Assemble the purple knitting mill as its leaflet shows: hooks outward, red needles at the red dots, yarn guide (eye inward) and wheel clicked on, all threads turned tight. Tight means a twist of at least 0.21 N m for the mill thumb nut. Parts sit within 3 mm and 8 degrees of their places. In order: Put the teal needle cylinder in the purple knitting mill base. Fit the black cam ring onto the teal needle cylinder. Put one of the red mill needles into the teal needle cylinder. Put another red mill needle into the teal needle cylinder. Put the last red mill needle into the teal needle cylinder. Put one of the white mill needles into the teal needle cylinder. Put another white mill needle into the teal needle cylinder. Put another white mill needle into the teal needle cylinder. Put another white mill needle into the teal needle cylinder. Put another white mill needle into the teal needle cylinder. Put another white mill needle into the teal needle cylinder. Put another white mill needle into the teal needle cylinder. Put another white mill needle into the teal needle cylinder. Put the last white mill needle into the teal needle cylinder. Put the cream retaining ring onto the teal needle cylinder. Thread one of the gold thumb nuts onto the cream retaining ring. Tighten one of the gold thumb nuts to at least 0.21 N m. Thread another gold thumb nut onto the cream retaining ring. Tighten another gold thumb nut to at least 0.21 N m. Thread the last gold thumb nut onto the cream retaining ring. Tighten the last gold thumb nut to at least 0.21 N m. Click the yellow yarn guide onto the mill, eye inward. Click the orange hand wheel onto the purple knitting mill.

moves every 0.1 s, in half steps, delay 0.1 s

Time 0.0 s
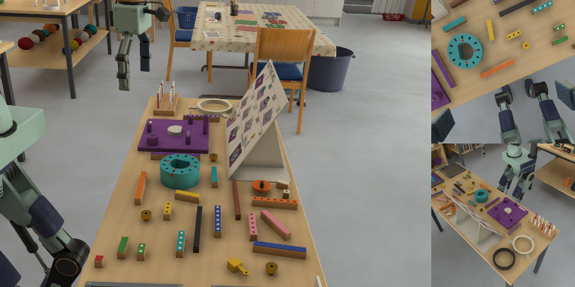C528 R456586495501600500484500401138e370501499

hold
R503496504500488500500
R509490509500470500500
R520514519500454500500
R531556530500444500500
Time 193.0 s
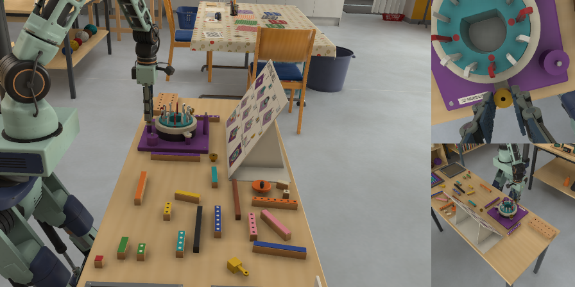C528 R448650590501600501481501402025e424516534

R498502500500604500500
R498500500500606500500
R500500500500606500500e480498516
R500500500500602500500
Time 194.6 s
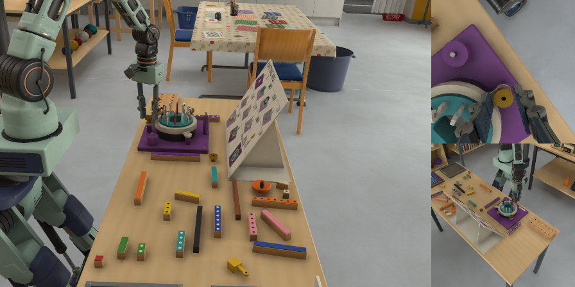C528 R448650590501600501407500536033e412515542

R500500500500456500500
R500500500500416500500
R498500500500400500500
R498500500500398500500
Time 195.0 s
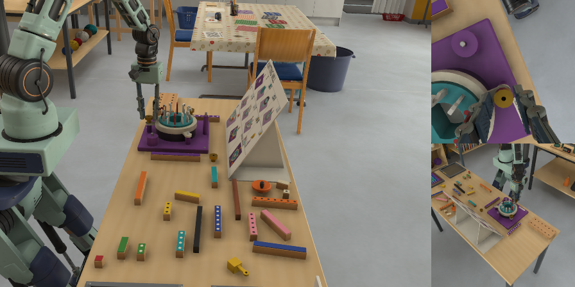C528 R448650590501600501400501495033e416515540

R500500500500394500500
R500500500500394500500
R500500500500398500500
R500500500498398502500
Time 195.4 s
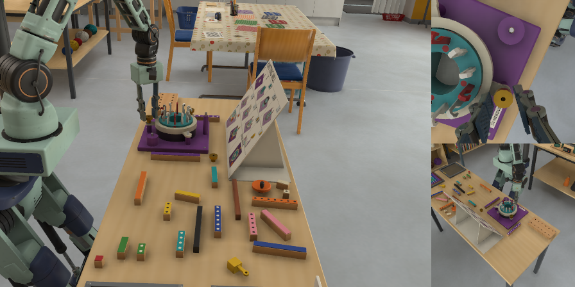C528 R448650590501600501433501426033e421515536

R500500500498394502500
R500502500500396500500
R498500500500396500500
R500500500500394500500
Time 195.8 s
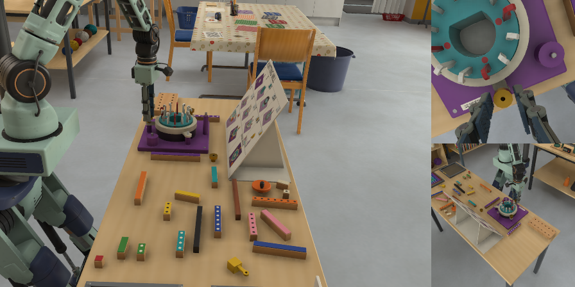C528 R448650590501600500505500400033e426517533

R502500500500398500500
R500500500500396502500e535512476
R498500500500396502500
R500500500500396500500
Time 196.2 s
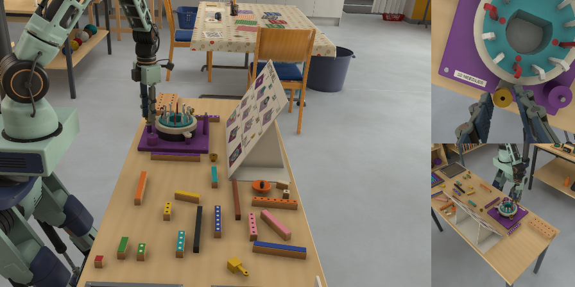C528 R448649590501600501574500433033e433519528

R498500500500396500500
R500500500500396500500
R502500500500396500500
R500500500500394500500e539522479
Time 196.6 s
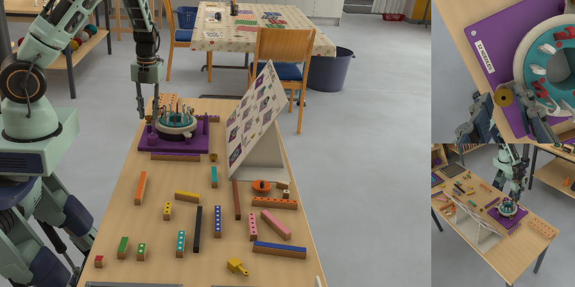C528 R448649590501600501600499505033e439522524

R498500500500396500500
R500502500500396500500
R500502500500396500500
R500500500500396500500
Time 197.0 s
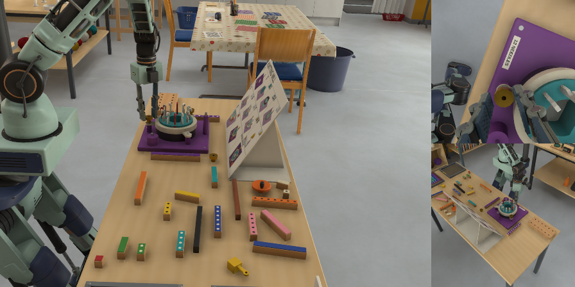C528 R448649590501600501567499574033e447527519

R500500500500394500500
R500500500500396500500e535534480
R500500500500396500500
R500500500500396500500
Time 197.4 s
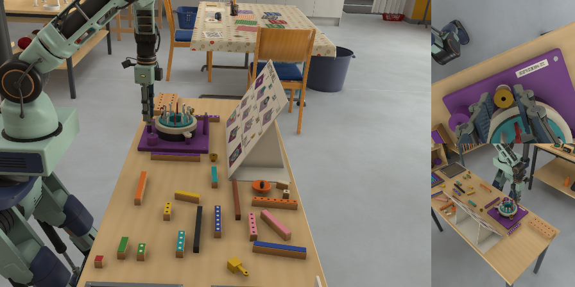C528 R448649590501600501495499600033e454533515

R498500502500396500500
R500500500500396500500
R500500500500398500500e528538485
R500500500500404500500
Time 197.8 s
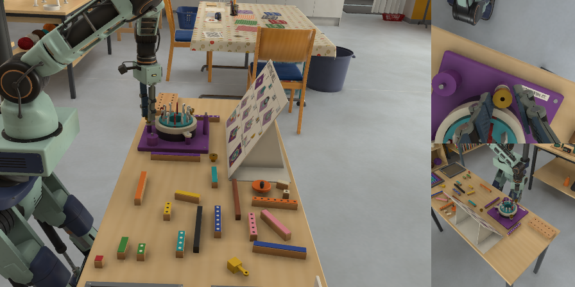C528 R448649590500600501425500567033e460540512

R500502500500440500500
R500500500500478500500
R500500500
hold
